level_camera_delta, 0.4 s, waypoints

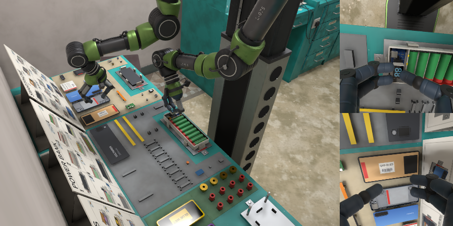R -302 778 945, -12 99 -8, -82 -14 -56, 42, tips 0 -30 130, 12 29 131, -12 29 131. L 27 813 919, 0 100 0, 56 0 -83, 8, tips 0 14 129, 12 -12 131, -12 -12 131. Base. Camera 1670, 1 67 74, 100 -2 0

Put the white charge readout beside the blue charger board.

R500500500500500500501t500500500i500500500m500499500 L499504500500499501496t500499500i500502499m500502499 B500500500
